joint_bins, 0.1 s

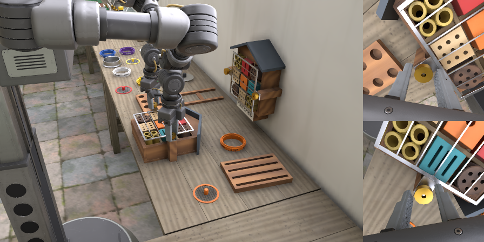R joints 86 3 -127 101 -54 -11 -136, 419 -72 915, 0 0 -100, 63 78 0, 36. L joints 74 23 -110 111 -71 -23 136, 393 159 915, 0 0 -100, -65 -76 0, 36. Torso joints 901. Base. Camera 231 -1013 1585, 19 82 -54, 97 -23 0

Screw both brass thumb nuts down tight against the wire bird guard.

128 128 128 128 128 128 128 0 128 128 128 128 128 128 128 0 128 128 128 128
